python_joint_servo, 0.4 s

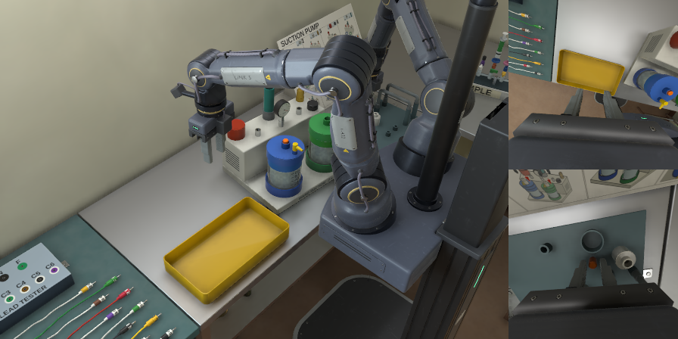R joints 7 49 -36 96 18 31 -40, 432 -418 29, 0 0 -100, -8 -100 0, 25. L joints 47 0 30 103 -20 73 -2, 350 376 324, -1 0 -100, 17 -99 0, 39. Torso joints 580. Base. Camera -383 999 1121, 52 -54 -66, -72 -70 0
right.servo_j([0.124, 0.862, -0.623, 1.678, 0.316, 0.540, -0.696])
right.gripper.move(0.025)
left.servo_j([0.820, -0.007, 0.521, 1.798, -0.346, 1.266, -0.036])
left.gripper.move(0.039)
torso.move(0.580)
base.move(0.000, 0.000, 0.000)

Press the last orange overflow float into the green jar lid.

right.servo_j([0.123, 0.861, -0.624, 1.678, 0.316, 0.542, -0.696])
right.gripper.move(0.020)
